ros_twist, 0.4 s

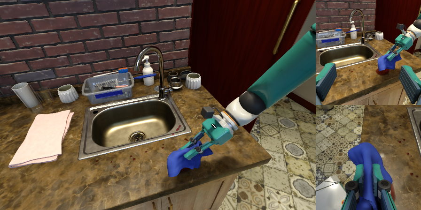R 382 -239 949, 54 62 -57, 75 -66 0, 11. L 391 53 1091, 33 -94 -7, -94 -33 -2, 96. Camera 307 40 1360, 41 -66 -62, -87 -50 -5

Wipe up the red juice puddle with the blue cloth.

right_twist: {linear: {x: -0.002, y: 0.000, z: -0.028}, angular: {x: 0.00, y: 0.00, z: 0.00}}
right_gripper: {position: 0.006}
left_twist: {linear: {x: 0.000, y: 0.000, z: 0.000}, angular: {x: 0.00, y: 0.00, z: 0.00}}
left_gripper: {position: 0.096}
